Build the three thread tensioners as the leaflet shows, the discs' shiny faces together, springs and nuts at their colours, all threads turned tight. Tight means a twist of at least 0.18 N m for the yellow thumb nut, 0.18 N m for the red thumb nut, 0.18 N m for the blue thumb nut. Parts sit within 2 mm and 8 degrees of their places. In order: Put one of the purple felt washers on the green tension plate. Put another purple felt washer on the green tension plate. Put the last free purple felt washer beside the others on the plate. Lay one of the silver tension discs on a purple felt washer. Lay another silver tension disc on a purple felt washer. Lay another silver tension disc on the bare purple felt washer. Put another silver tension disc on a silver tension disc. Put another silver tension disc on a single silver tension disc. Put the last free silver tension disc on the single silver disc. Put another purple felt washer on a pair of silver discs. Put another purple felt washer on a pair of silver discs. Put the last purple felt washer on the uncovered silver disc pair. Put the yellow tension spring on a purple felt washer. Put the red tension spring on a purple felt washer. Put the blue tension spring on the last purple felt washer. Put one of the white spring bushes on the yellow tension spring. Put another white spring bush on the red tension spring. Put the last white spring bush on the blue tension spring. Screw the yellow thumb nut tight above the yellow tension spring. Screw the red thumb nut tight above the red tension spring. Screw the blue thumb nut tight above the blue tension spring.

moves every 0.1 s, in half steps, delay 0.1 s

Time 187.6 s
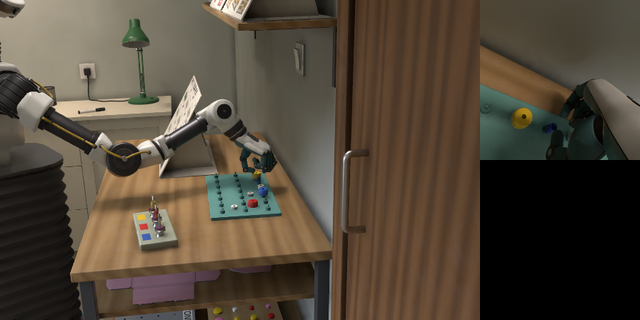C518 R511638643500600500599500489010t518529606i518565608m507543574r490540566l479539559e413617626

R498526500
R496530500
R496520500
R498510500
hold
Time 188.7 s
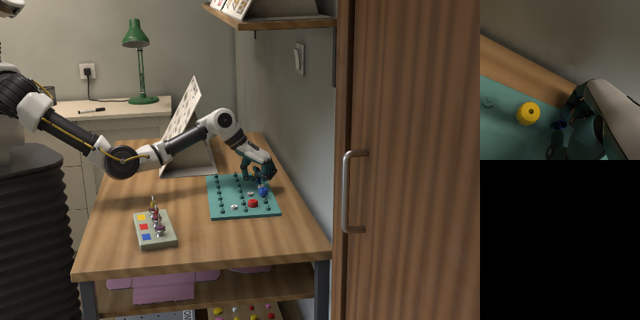C518 R511645643500600500599500489008t518530606i518563608m507543574r490540566l479539559e411619625

Ri501495500
Ri500495500
Ri499500500
Rt500499499i500499499r500500499
Rt501502498i501498498m500500497r500500497l500500497
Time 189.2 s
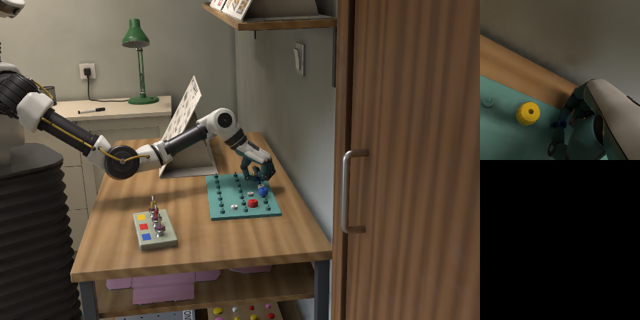C518 R511645643500600500599500489003t517534607i518559608m507543574r490540566l479539559e411619625

Rl501500497
R498490500t500503499i500496499m500500497r500500497
R496482500m500500497r500500497l501501498
R490466494m500500497l500500498
R480452486t501503499i501496499m500500497r500500497l500500498
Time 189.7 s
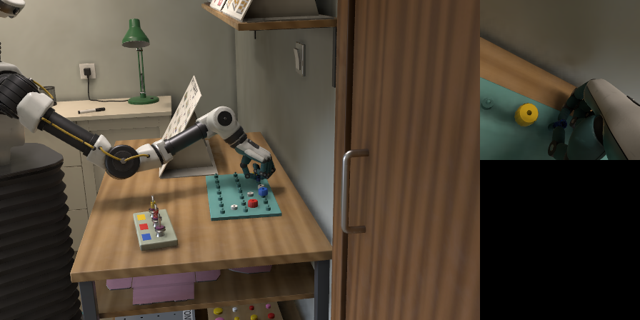C518 R511643643500600500599500489001t517534606i518557608m507544569r490540562l479540556e412619625

R463442469t501504499m500500497r500500497l500500498
R445436449i501496498m500500497l500501498
R429442437
R423452433m500501498r499501499l500501499
R433474443
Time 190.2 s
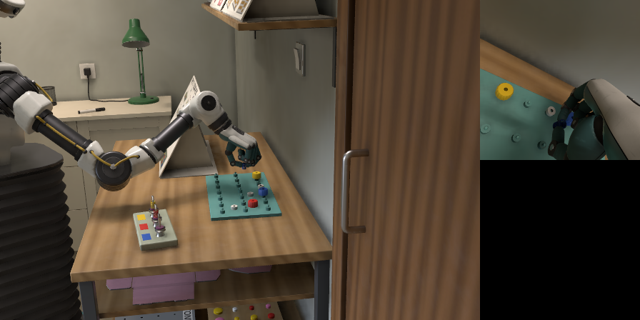C518 R498629631501600500599499489001t518534606i519557608m507544565r491540559l479541553e409620608

R451490459
R472500480r500502499l500500499
hold
R496498500
hold
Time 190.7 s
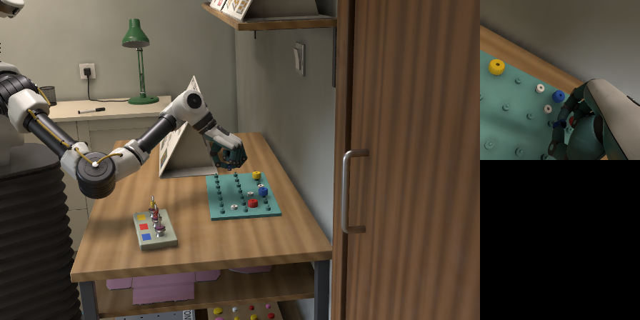C518 R490628624500600500599500489002t518534606i519557608m507545564r490542557l478541552e404615586

hold
B500501495
B502505483
B503509468
B504513455
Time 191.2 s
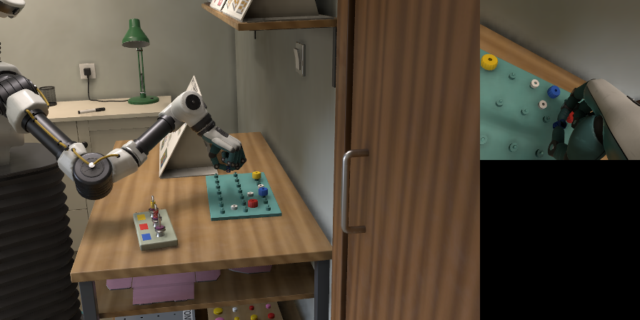C518 R488628619500600500599500486002t518534606i519557608m507545564r490542557l478541552e402614584

B506516443
B507518434
B507520428
B507520426
B508521424
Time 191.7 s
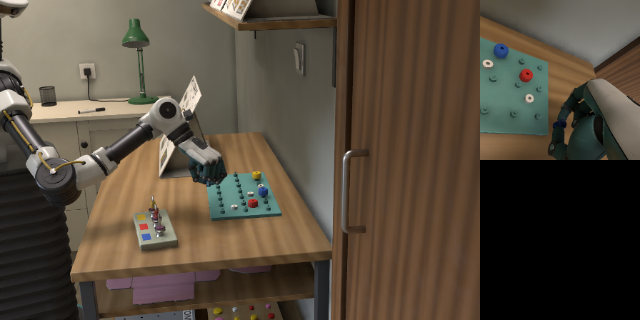C518 R474628589500600501593500464002t518534606i519557608m507545564r490542557l478541552e384614575

B508520429
B507518436
B505515445
B504512457
B503508470
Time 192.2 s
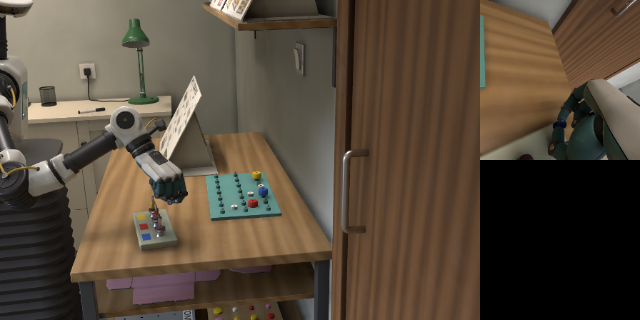C518 R451628561500600501582500443002t518534606i519557608m507545564r490542557l478541552e359614569

B501504485
hold
hold
hold
hold
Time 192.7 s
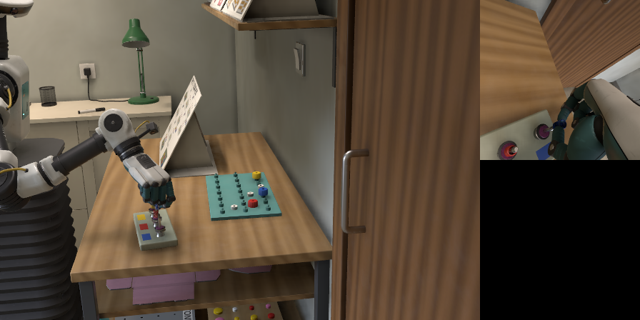C518 R447628557500600501580500440002t518534606i519557608m507545564r490542557l478541552e354614568

R498496501
R499500498
R498504497
R498502497
hold
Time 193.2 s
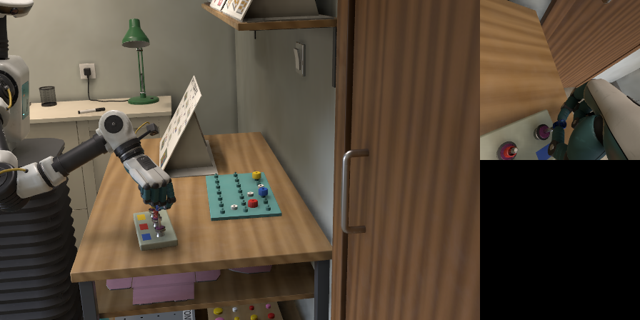C518 R447629556500600501580500440002t518534606i519557608m507545564r490542557l478541552e354614568

hold
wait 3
R496498500
hold
hold
hold
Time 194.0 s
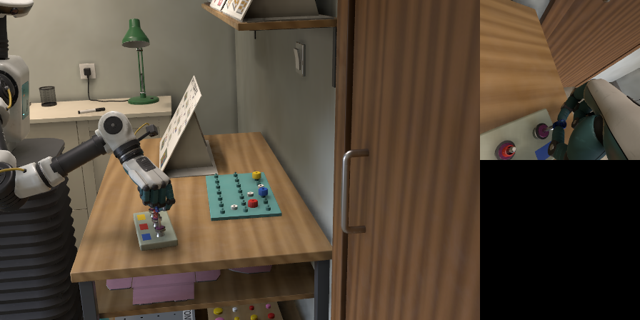C518 R447629556500600500580500440002t518534606i519557608m507545564r490542557l478541552e353614567

R498500501
R500504500
R500508500
R498510501
hold
hold
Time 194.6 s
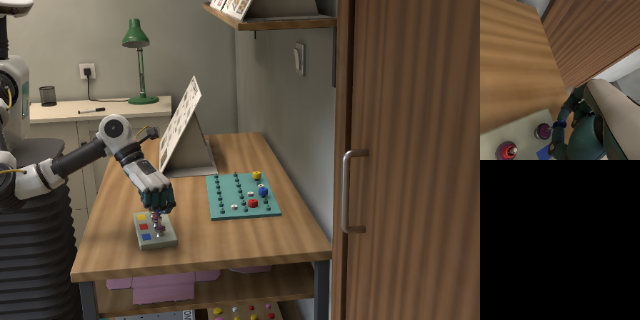C518 R447631556500600501580500440002t518534606i519557608m507545564r490542557l478541552e352615568

hold
R499508503
R498520501
R497528502
R497524502
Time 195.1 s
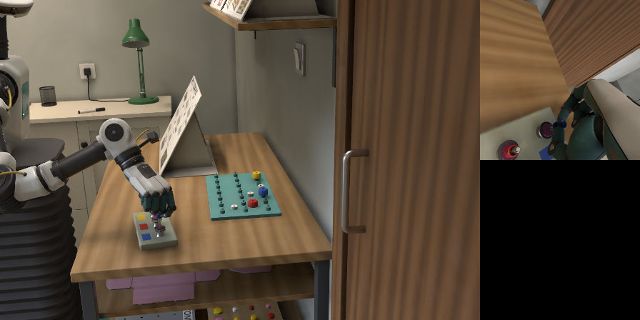C518 R447634556500600500580500440002t518534606i519557608m507545564r490542557l478541552e352616568

R499518503
R499510503
hold
hold
R498496501
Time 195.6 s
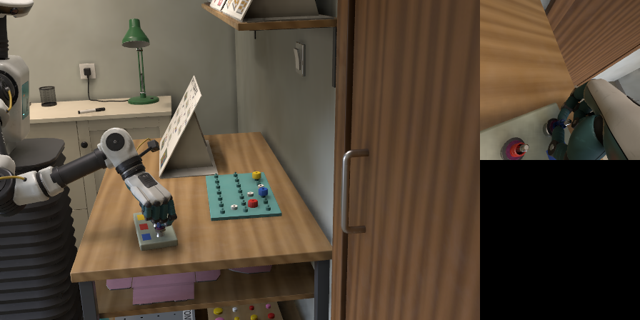C518 R447639556500600500580500440002t518534606i519557608m507545564r490542557l478541552e351618570

hold
Rt500503499i500497498
Rt500501500i500499500
R497494502t500499500i500501500
Rt500496501i500503500
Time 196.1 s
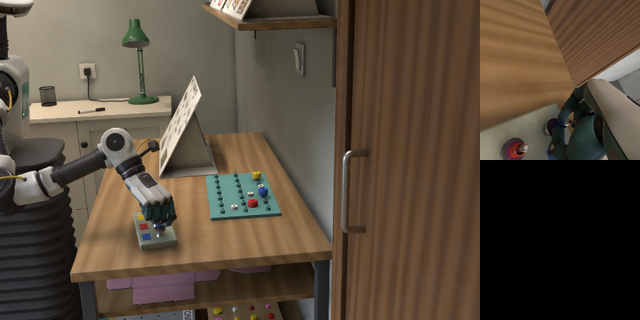C518 R447639556500600500580500440002t518534606i518557608m507545564r490542557l478541552e351618570

R498492501t500494501i500505500
R498484501t500492500i499510499m500499504r500499504l500499503
R498472501t500496500i499507500m500500506
R498460501t500499499m500500506r500499503
R500454504500498500500m499500506r500500502l501498503
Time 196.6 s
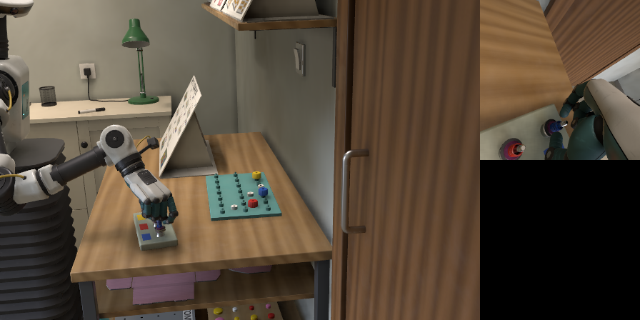C518 R447636556500600500580500440014t518526607i518566608m507544567r490541560l478540554e351617569

R512458516500490500500r500500502l501498503
R528466530500482500500m500499503l501499503
R547482549500476500500r500500502
R563494564500472500500m500500501r500500502l500500501
R570504572497472499500r500500502l500500501
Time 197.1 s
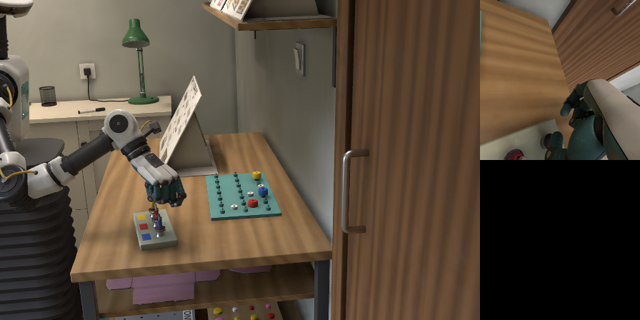C518 R453628561500600501586500450013t518527606i518567608m506543574r490541563l479538558e361618575

R573508572497476499500
R569512570499478498500r500499501l500501501
R569514570499478498500r500499501
R568518568499478498500
R569520570500478500500
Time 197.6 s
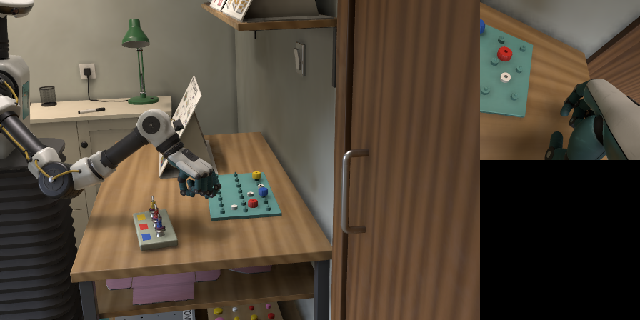C518 R472631579500600500596500470013t518527606i518567608m506543574r490541565l478539559e380621599

R569522570500476500500
R566522568501476497500
R551518551501480497500
R533512534499486498500
R515504517
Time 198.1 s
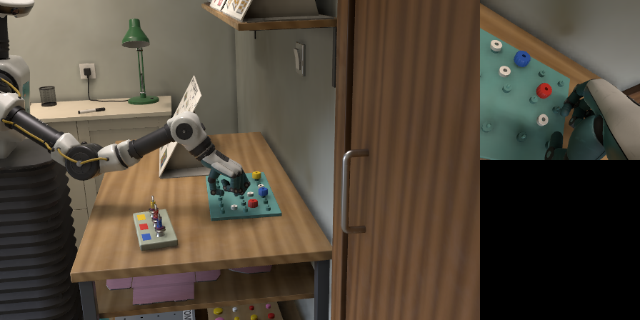C518 R490638597499600500600501491013t518527606i518567608m506543574r490540566l478539559e392613615

hold
hold
hold
R498520501
R497542502
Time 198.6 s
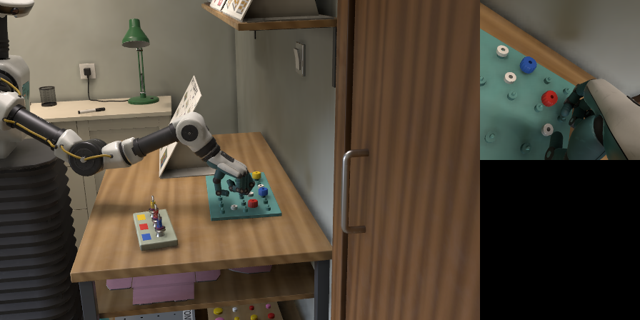C518 R492639599500600500600500494013t518527606i518567608m506543574r490540566l478539559e393611616

R497544502
R497526502
R497510502
hold
R498496501
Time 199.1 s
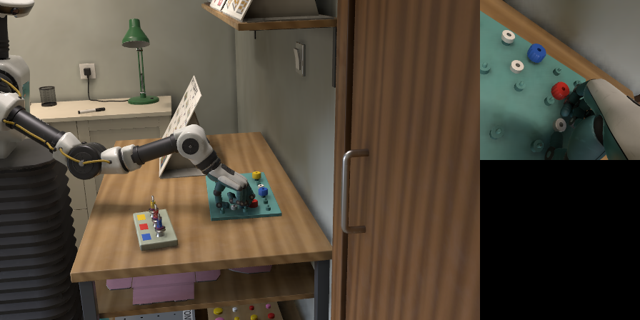C518 R492648599500600500600500494013t518527606i518567608m506543574r490540566l478539559e391614617

hold
Rt500505500i501495500
hold
Ri500495500
Rt500502500i500495500
Ri500495500
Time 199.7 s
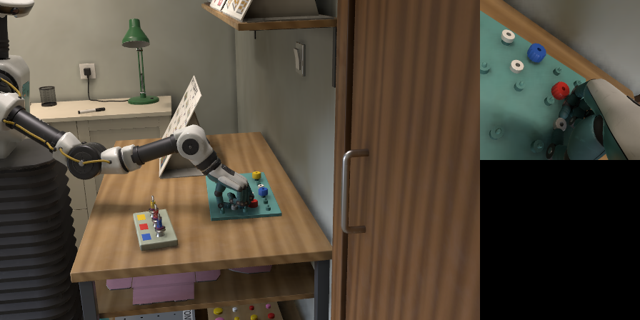C518 R492648599500600500600500494006t518531606i518562608m506543574r490540566l478539559e391614617

Rt500498500i500499500
Rt500500499i500498498m500500499r500500499l501500499
Rt500502498i500498497m500500497r500500497l501500497
hold
R497488502t500504499i500496499m500500497r500500497
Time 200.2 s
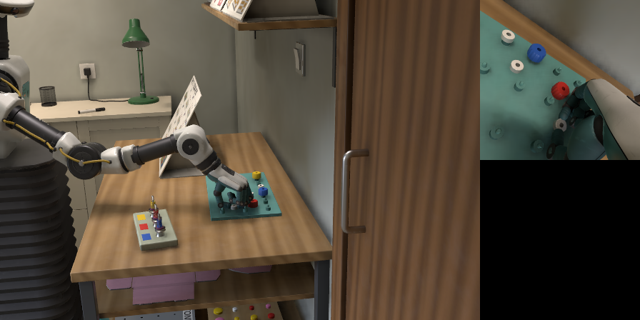C518 R492648599500600500600500494005t518531606i518560607m506544572r490540564l479539558e391614617

R497480502m500500497r500500497l500500498
R498470501m500500497l500500498
R496464500m500500497r500500497l500501498
R482458497500504500500
R465452493500510500500i501496498m500500497r500501498l500501498
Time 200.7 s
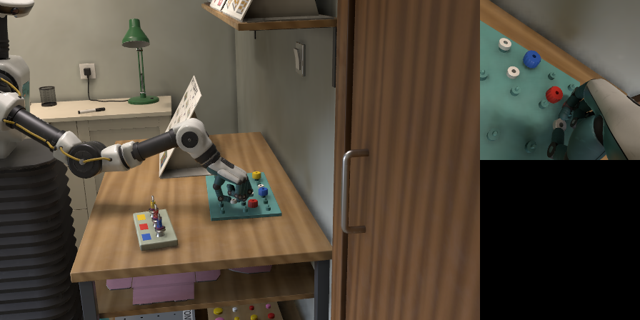C518 R492642598500600500600500493004t518532606i518560608m506544568r490540560l479540554e392613616

R436454488500514500500
R411454482500518500500
R396460477500518500500m500501499r499501499l500501499
R395466476501516502500
R394476477501514502500
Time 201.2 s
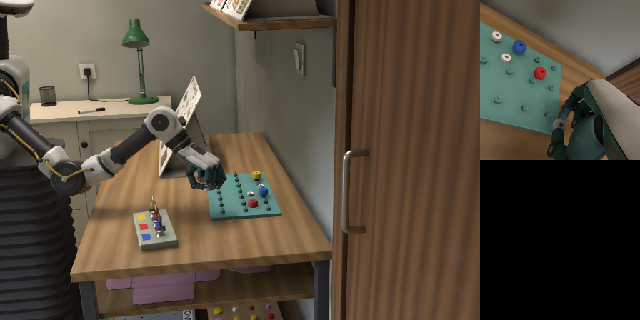C518 R472631594501600500598499479005t518532606i518560608m506544565r490541558l478541553e382624609

R394480477501516502500
R391488476501518502500
R395494476501518502500
R416500482501514502500
R442504489499510503500
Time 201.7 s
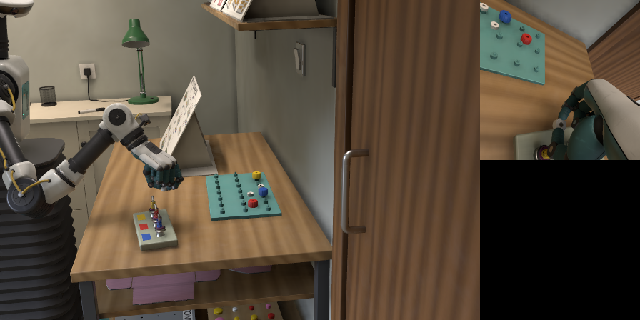C518 R445629587501600500594499465005t518532606i518560608m506545565r490542558l478541552e360629587

R469504496
R489500502501502502500
hold
R499496503501500502500
R498496501
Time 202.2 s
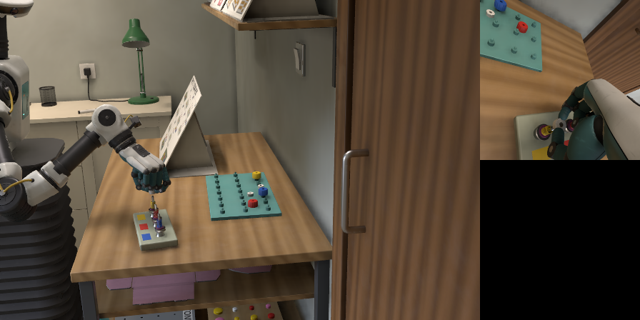C518 R439630586500600500592500461005t518532606i518560608m506545565r490542558l478541552e352626578

hold
R498498501
R498502501
R498506501
R498508501
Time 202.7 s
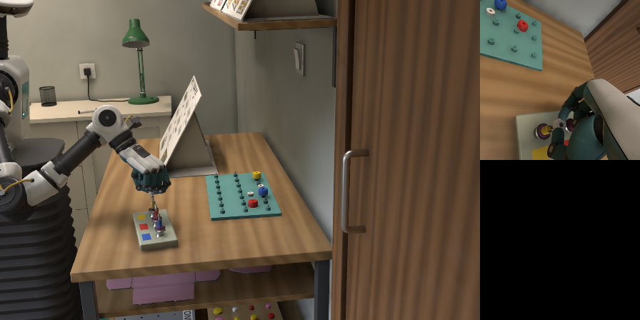C518 R439630586499600500592501462005t518532606i518560608m506545565r490542558l478541552e352626578

R499510503
hold
hold
hold
R497504502
R497512502
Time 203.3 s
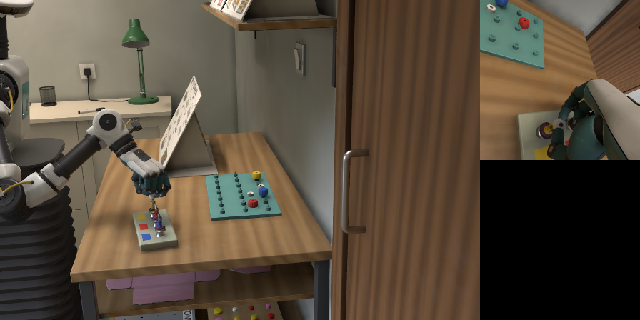C518 R439632586500600500592501462005t518532606i518560608m506545565r490542558l478541552e351627579

R498512501
R499506503
hold
hold
R498496501
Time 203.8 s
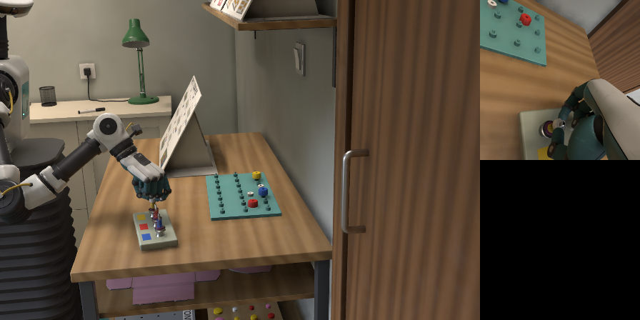C518 R439635586499600500592501462005t518532606i518560608m506545565r490542558l478541552e349628579

hold
Rt501502499i500497499
Rt500501500i500499500
R499494503t500499500i500501500
Rt500496500i500503499
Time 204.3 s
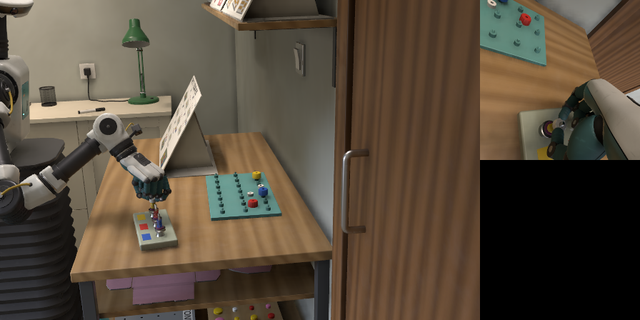C518 R439635586500600500592501462005t518532607i518560609m506545565r490542558l478541552e349628579

R499492503t500495500i500505499
R497480502t499494501i499506500m500499504r500500502l500499502
R502466499t499498500i499504500m500500506l501498505
R526462489499502498500m500500506r500499506
R553466476500506500500t500501499m500500505l500500503
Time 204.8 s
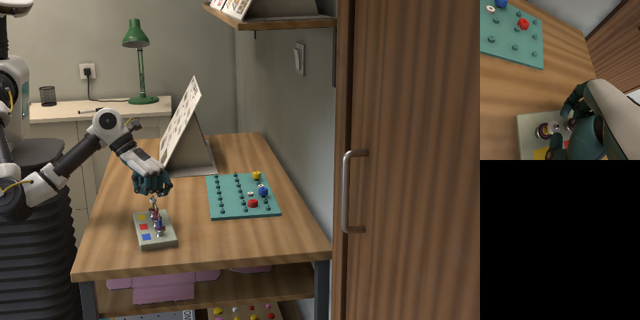C518 R440631585500600500592500462014t517526607i517567608m506544569r490542560l478540555e351627578

R576484467500506500500m500499504r500499505l500500502
R589502461500506500500r500500502l500500502
R595516455499506498500r500500502
R593522456
R590526458497504499500
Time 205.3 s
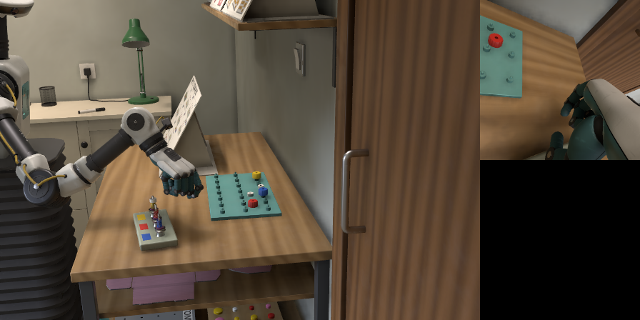C518 R462631575499600501590501457013t517527606i517567608m506543574r490541565l478540559e370624591

R585528459497506499500
R567524468498506497500
R547520478498504497500
R523510488
R507500496
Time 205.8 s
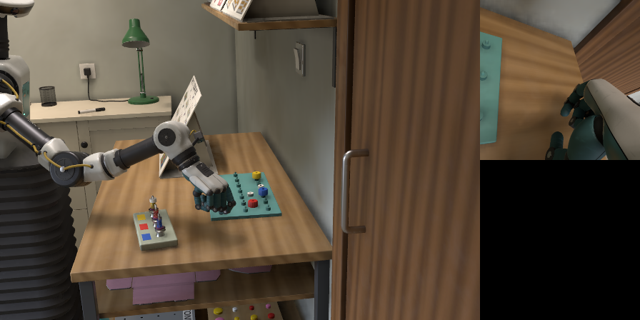C518 R481638567499600501589501454013t517527606i517567608m506543574r490541566l478540559e385614600

hold
hold
hold
B500498507
B499494521
B497489538
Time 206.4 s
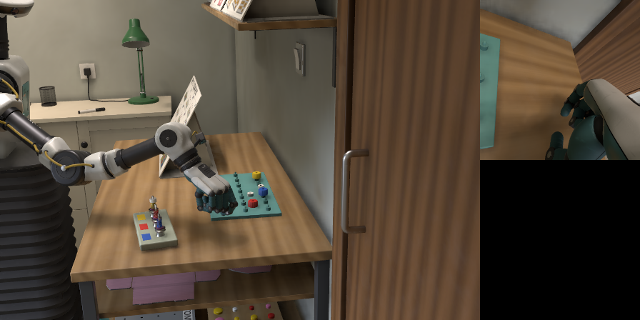C518 R482638567500600500589500454013t517527606i517567608m506543574r490541566l478540559e387614601

B496485552
B496482562
B496480568
B496478572
B496480568
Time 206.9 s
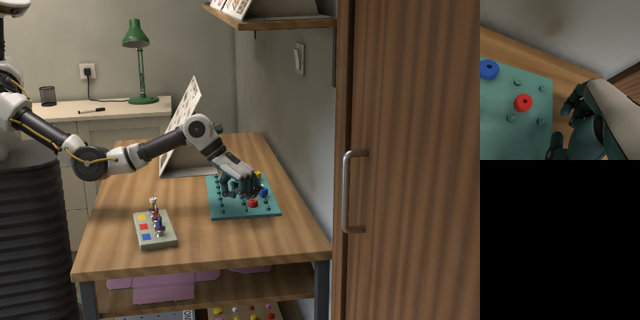C518 R499638595500600500596500472013t517527606i517567608m506543574r490541566l478540559e399614610

B497482562
B497485551
B498489537
R496496501 B499495520
hold
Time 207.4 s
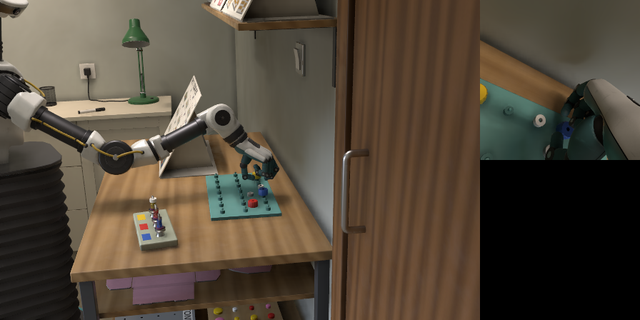C518 R511638627500600500600500493013t517527606i517567608m506543574r490541566l478540559e410614621

hold
hold
hold
hold
hold
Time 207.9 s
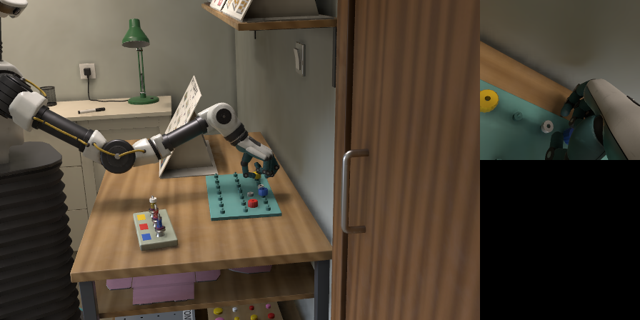C518 R511638630500600500600500494013t517527606i517567608m506543574r490541566l478540559e411614622

hold
hold
R499500504
R501504508
hold
R499498504
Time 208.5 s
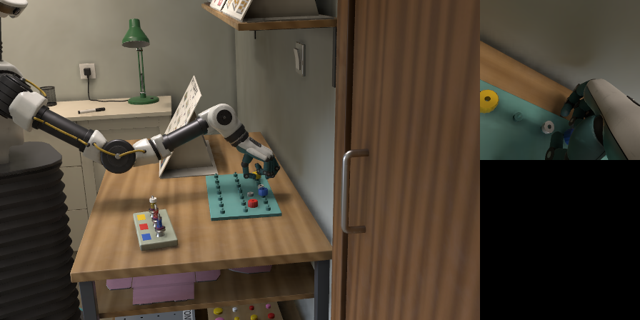C518 R512639630500600500600500494013t517527606i517567608m506543574r490541566l478540559e411614623

hold
hold
hold
R496512501
R496528501
R496532501
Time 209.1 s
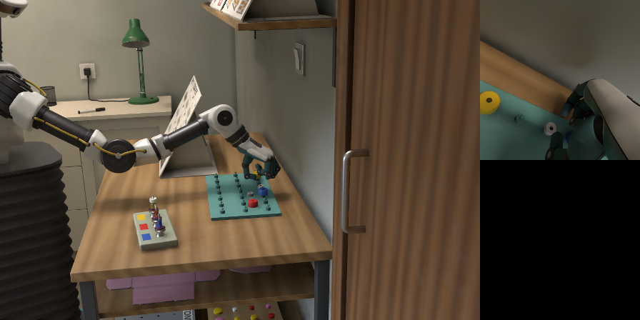C518 R512640631500600500600500494013t517527606i517567608m506543574r490541566l478540559e411614623

R498520498
R498508500
hold
R496496501
hold
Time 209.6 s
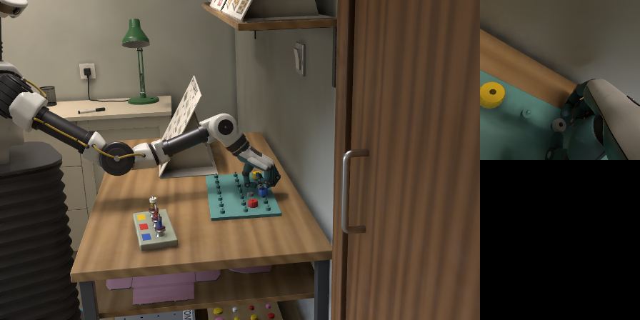C518 R512646631500600500600500494013t517527606i517567608m506543574r490541566l478540559e410615623

Rt501505500i501495500
hold
Rt500504500i500495500
Rt500502500i501495500
Ri501495500
Rt500498500i500499500
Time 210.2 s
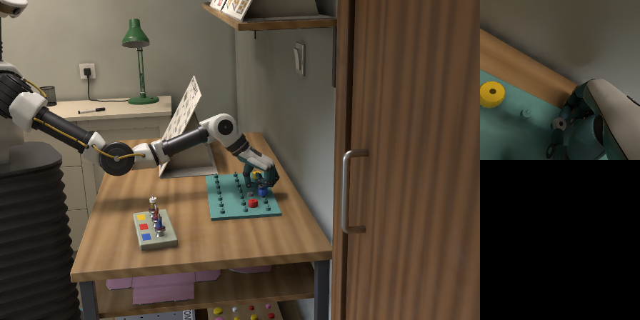C518 R512646631500600500600500494006t518531606i518562608m506543574r490541566l478540559e410616623

Rt500500498i500498498m500500499r500500499l501500499
Rt500502498m500500497r500500497l501500497
Rt501505498i501496498
R496488501m500500497r500500497
R494478501m500500497r500500497l500500498
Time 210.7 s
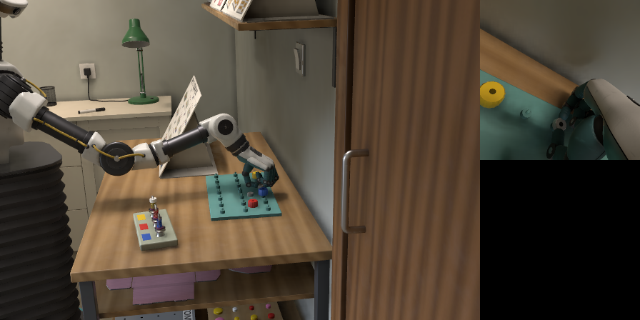C518 R512646630500600500600500494005t518532605i518560607m506543572r490540563l479540557e410616623

R486464498i500496499m500500497l500500498
R473452494t500502499m500500497r500500497l500501498
R447444485500502500500m500500497r500501497l501501498
R425444480500504500500
R408450474m500501498l500501498
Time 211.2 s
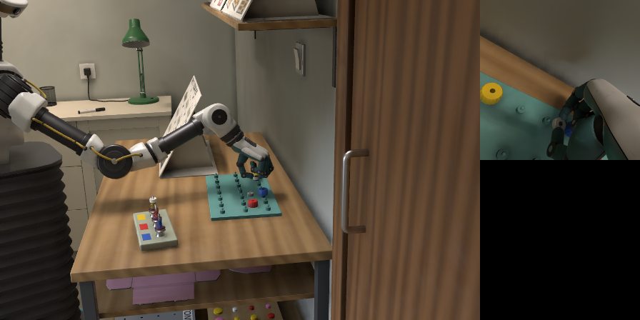C518 R506637629500600500600500493004t518533606i518560608m506543567r490540560l479540554e408618618

R403458473500502502500
R401470471500504502500m500501498r500501499
R403478473
R420492479500502502500
R444502487
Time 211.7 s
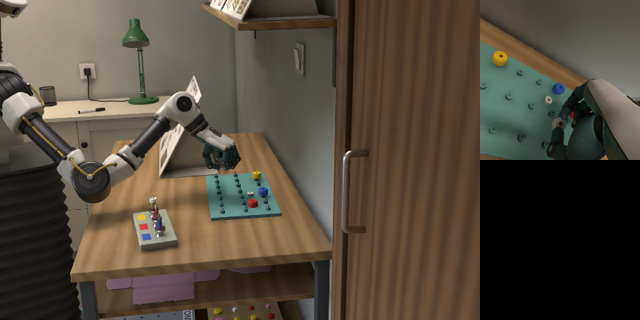C518 R482628622501600500599499490005t518533606i518560608m506544564r490542558l478541552e396623593

R471504496
R490500499
hold
hold
B500501496
